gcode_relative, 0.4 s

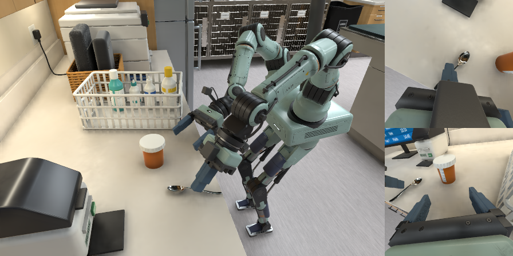R 493 323 36, 83 44 -35, 47 -88 0, 94. L 500 524 32, 57 20 -80, 32 -95 -1, 0. Camera 602 943 489, -17 -82 -55, -98 20 1

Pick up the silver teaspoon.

T2 G91 G1 X7.6 Y-8.3 Z4.2 A-1.0 B2.2 C-5.9 S0.0
